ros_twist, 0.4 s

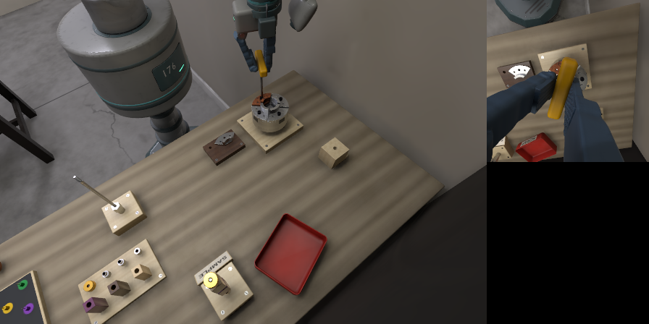R 498 -11 199, 1 1 -100, 81 59 1, 16. Base. Camera 721 -476 621, -29 42 -86, 88 47 -7

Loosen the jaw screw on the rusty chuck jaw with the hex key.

twist: {linear: {x: -0.002, y: 0.002, z: 0.008}, angular: {x: 0.00, y: 0.00, z: 0.00}}
gripper: {position: 0.000}
cmd_vel: {linear: {x: 0.000, y: 0.000}, angular: {z: 0.000}}
